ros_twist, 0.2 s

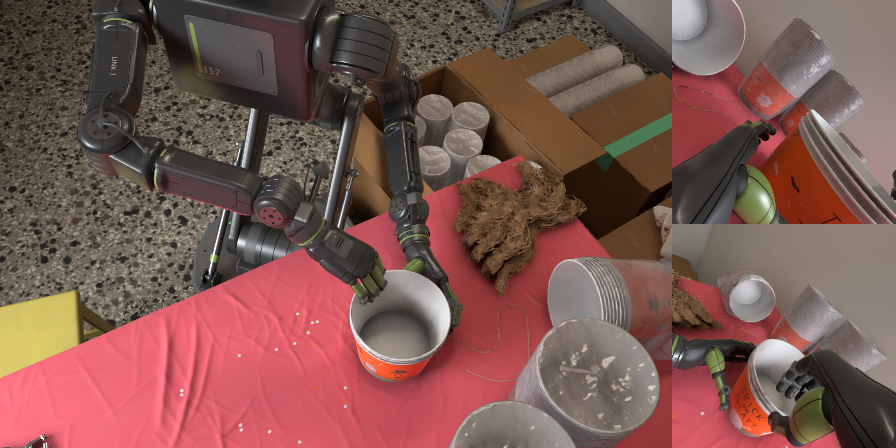R 356 325 164, 2 21 -98, 14 97 21, 25, tips 15 27 124, 21 67 125, 4 67 125, -12 67 122, -27 69 109. L 333 416 67, 97 -23 -11, -23 -97 1, 96, tips 15 32 111, 21 -125 111, 4 -125 112, -13 -126 109, -29 -118 92. Camera 902 441 1154, -54 -16 -83, -30 95 1

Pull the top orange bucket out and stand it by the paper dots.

right_twist: {linear: {x: 0.001, y: -0.001, z: -0.042}, angular: {x: -0.02, y: 0.01, z: 0.00}}
right_gripper: {position: 0.024}
right_thumb: {thumb_x: 0.000, thumb_y: 0.000, thumb_z: 0.000}
right_index: {index_x: 0.000, index_y: 0.000, index_z: 0.000}
right_middle: {middle_x: 0.000, middle_y: 0.000, middle_z: 0.000}
right_ring: {ring_x: 0.000, ring_y: 0.000, ring_z: 0.000}
right_little: {little_x: 0.000, little_y: 0.000, little_z: 0.000}
left_twist: {linear: {x: 0.065, y: -0.019, z: 0.004}, angular: {x: 0.00, y: 0.00, z: 0.00}}
left_gripper: {position: 0.096}
left_thumb: {thumb_x: 0.000, thumb_y: -0.017, thumb_z: 0.003}
left_index: {index_x: 0.000, index_y: 0.008, index_z: 0.001}
left_middle: {middle_x: 0.000, middle_y: 0.000, middle_z: 0.000}
left_ring: {ring_x: 0.000, ring_y: 0.000, ring_z: 0.000}
left_little: {little_x: 0.000, little_y: 0.000, little_z: 0.000}
